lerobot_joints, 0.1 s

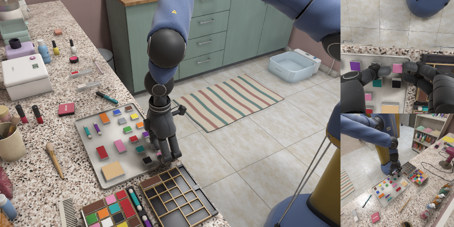R joints -33 120 20 122 -63 12 63, 585 -505 21, 0 0 -100, 26 97 0, 26, tips 0 -25 159, 15 23 160, -15 23 160. Torso joints 536. Base. Camera 967 -55 667, -53 -56 -64, -73 68 0
{"j1.pos": -33.2, "j2.pos": 119.7, "j3.pos": 19.7, "j4.pos": 121.8, "j5.pos": -62.9, "j6.pos": 11.6, "j7.pos": 63.1, "grip.pos": 17, "thumb_x.pos": 0.0, "thumb_y.pos": -25.1, "thumb_z.pos": 158.7, "index_x.pos": 15.2, "index_y.pos": 23.3, "index_z.pos": 159.9, "middle_x.pos": -15.2, "middle_y.pos": 23.3, "middle_z.pos": 159.8, "t1.pos": 536.3, "forward.pos": 0.0, "left.pos": 0.0, "turn_left.pos": 0.0}

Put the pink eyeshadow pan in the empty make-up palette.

{"j1.pos": -34.0, "j2.pos": 119.6, "j3.pos": 19.7, "j4.pos": 121.8, "j5.pos": -62.2, "j6.pos": 10.8, "j7.pos": 63.2, "grip.pos": 13, "thumb_x.pos": 0.0, "thumb_y.pos": -20.1, "thumb_z.pos": 158.7, "index_x.pos": 15.2, "index_y.pos": 19.2, "index_z.pos": 159.9, "middle_x.pos": -15.2, "middle_y.pos": 19.3, "middle_z.pos": 159.8, "t1.pos": 536.3, "forward.pos": 0.0, "left.pos": 0.0, "turn_left.pos": 0.0}
